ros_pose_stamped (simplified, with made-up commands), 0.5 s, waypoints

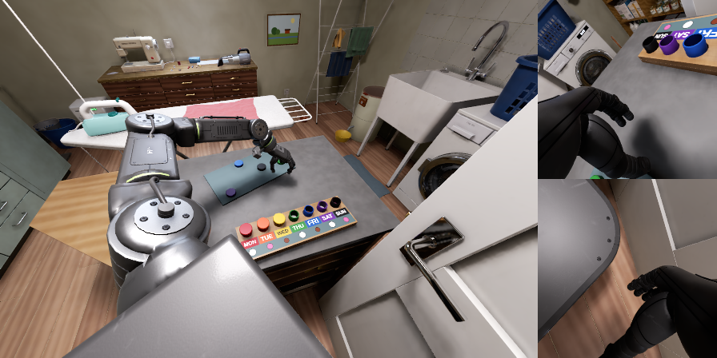R 42 -260 356, -49 -8 -87, 87 -2 -49, 81, tips 13 -10 103, 18 89 104, 3 90 105, -11 90 102, -24 88 86. L 485 410 863, -1 0 -100, -74 67 0, 48, tips 13 -9 104, 20 -69 105, 6 -70 105, -8 -34 55, -18 -33 50. Base. Head 48 47. Camera 105 61 1362, 46 51 -73, 74 -67 0
right_pose: {position: {x: 0.0415, y: -0.2599, z: 0.3561}, orientation: {x: -0.684, y: -0.683, z: 0.208, w: 0.147}}
right_gripper: {position: 0.0806}
right_thumb: {thumb_x: 0.0125, thumb_y: -0.0104, thumb_z: 0.1033}
right_index: {index_x: 0.0177, index_y: 0.0890, index_z: 0.1043}
right_middle: {middle_x: 0.0033, middle_y: 0.0897, middle_z: 0.1053}
right_ring: {ring_x: -0.0105, ring_y: 0.0899, ring_z: 0.1022}
right_little: {little_x: -0.0237, little_y: 0.0879, little_z: 0.0857}
left_pose: {position: {x: 0.4849, y: 0.4104, z: 0.8634}, orientation: {x: 0.407, y: -0.913, z: 0.000, w: 0.005}}
left_gripper: {position: 0.0482}
left_thumb: {thumb_x: 0.0128, thumb_y: -0.0088, thumb_z: 0.1041}
left_index: {index_x: 0.0203, index_y: -0.0693, index_z: 0.1054}
left_middle: {middle_x: 0.0055, middle_y: -0.0698, middle_z: 0.1053}
left_ring: {ring_x: -0.0083, ring_y: -0.0339, ring_z: 0.0552}
left_little: {little_x: -0.0181, little_y: -0.0326, little_z: 0.0498}
base: {forward: 0.0000, left: 0.0000, turn_left: 0.000}
head: {pan: 0.840, tilt: 0.817}

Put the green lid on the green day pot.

right_thumb: {thumb_x: 0.0125, thumb_y: -0.0103, thumb_z: 0.1033}
right_index: {index_x: 0.0178, index_y: 0.0890, index_z: 0.1043}
right_ring: {ring_x: -0.0106, ring_y: 0.0899, ring_z: 0.1022}
left_pose: {position: {x: 0.5752, y: 0.4983, z: 0.8453}, orientation: {x: 0.634, y: -0.773, z: 0.000, w: 0.000}}
left_thumb: {thumb_x: 0.0129, thumb_y: -0.0089, thumb_z: 0.1041}
left_index: {index_x: 0.0203, index_y: -0.0695, index_z: 0.1054}
left_middle: {middle_x: 0.0056, middle_y: -0.0700, middle_z: 0.1053}
left_little: {little_x: -0.0178, little_y: -0.0328, little_z: 0.0497}
